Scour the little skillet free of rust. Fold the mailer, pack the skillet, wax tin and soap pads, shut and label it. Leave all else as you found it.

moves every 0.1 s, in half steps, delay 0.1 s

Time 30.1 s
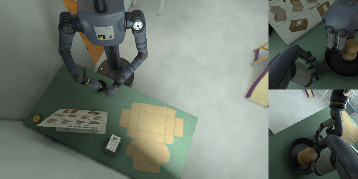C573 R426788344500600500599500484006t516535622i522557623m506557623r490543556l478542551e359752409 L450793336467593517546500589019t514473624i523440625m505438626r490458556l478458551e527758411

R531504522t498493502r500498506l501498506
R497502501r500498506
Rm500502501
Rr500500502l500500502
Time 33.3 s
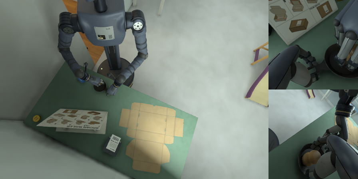C573 R426786354500600500599500484058t515510625i523583626m507582626r490541566l479539559e356751417 L449793336467593517546500589019t513473624i521440625m505438626r490458556l478458551e527758411

Rt500511500i500488500m500487500
Rt500510500i500487500m500487500
Rt500510500i500492500m500494500
Rt500509500i500494500m500495500
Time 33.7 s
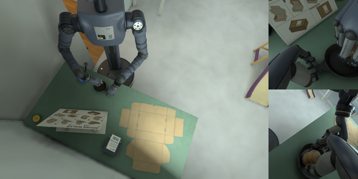C573 R426786354500600500599500484028t515524625i524567626m507566626r490541566l479539559e356751417 L449793336467593517546500589019t513473624i521440625m505438626r490458556l478458551e527758411

Rt500505500i500497500
Rt500503499i500497499m500496499
Rt501512496i499493498m499492496r500500498l500501498
Rt502517494i499491497m499489495r500500497l501500497
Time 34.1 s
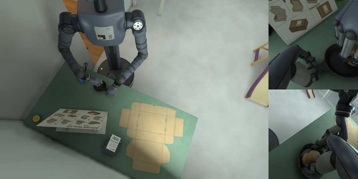C573 R426786354500600500599500484021t515528625i524563625m507565626r490541566l479539559e356751417 L449793336467593517546500589019t513473624i521440625m505438626r490458556l478458551e527758411

Rt501515495i499493498m499491496l501501497
Rt501515496i499492498m500490497r500500497l501501497
Rt501516496m500489496r500500497
Rl500500498
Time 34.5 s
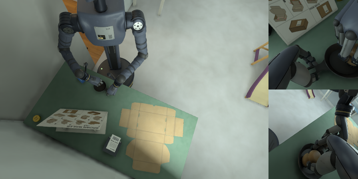C573 R427786354500600500599500484019t515529624i524562625m506564626r490541562l479540556e356751417 L449793336467593517546500589019t513473624i521440625m505438626r490458556l478458551e527758411

Rt501515496m500491497r500500497l500500498
Rt501513496i499494498l500500498
Rt501511497i499495498m500492497r500501497l500501498
Rt500510497m500493497l500501498
Rr499501498
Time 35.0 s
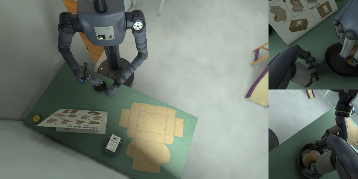C573 R427786354500600500599500484019t515529624i524562625m506564626r491541558l479541552e356751417 L449793336467593517546500589019t513473624i521440625m505438626r490458556l478458551e527758411

Rm500492497l500501499
Rt501513497m500491497r499501499
Rt501514496i499494498
Rm500490496r500501499
Rr500501499
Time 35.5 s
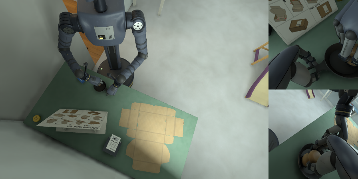C573 R427786354500600500599500484019t515529624i524562625m506564626r490542556l478542551e356751417 L449793336467593517546500589019t513473624i521440625m505438626r490458556l478458551e527758411

hold
hold
R499478497
R499456494
R488448485 Lt503465486i499518492m500518491
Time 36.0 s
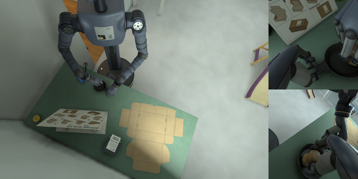C573 R426784354500600500599500485019t515529624i524562625m507564626r490543556l478542551e356751416 L449793336467593517546500589019t513473624i521440625m505438626r490458556l478458551e527758411

R472454480
R451460477
R431466474e464474487 L500502500
R422468470e461472490
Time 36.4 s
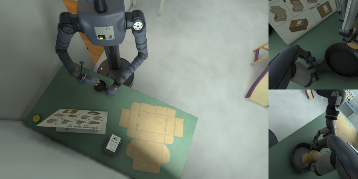C573 R420774350500600500599500484019t515529624i524562625m507564626r490543556l478542551e351748411 L450793336467593517546500589019t513473624i522440625m506438626r490458556l478458551e527758411

R428470472
R457482482
R485494493
Rt502513496
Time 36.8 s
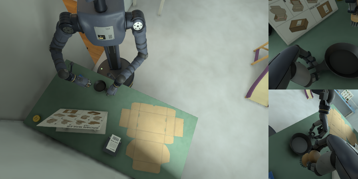C573 R406767344500600500599500485019t515529624i524562625m507564626r490543556l478542551e344743410 L449793336467593517546500589019t513473624i522440625m506438625r490458556l478458551e527758411

hold
hold
Re520516503
Rt501515496i498494498m499490496e541532507
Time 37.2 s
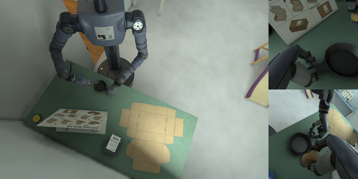C573 R406767344500600500599500485019t516529624i524562625m507564626r490543556l478542551e344742409 L450793336467593517546500589019t513473624i522440625m506438625r490458556l478458551e527758411

Rt501516496e550536507
Re545530504
hold
Rt501515496
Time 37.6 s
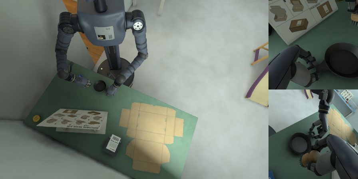C573 R406767344500600500599500484018t516529624i523562625m506563626r490543556l478542551e353749411 L450793336467593517546500589019t513473624i522440625m506438625r490458556l478458551e527758411

hold
R500502500
Rt500514496
R497502498500502500500t500513496 Lt503472490i499514495m500515494
R472502488500514500500m500491496 Lt501489497i500506498m500506498
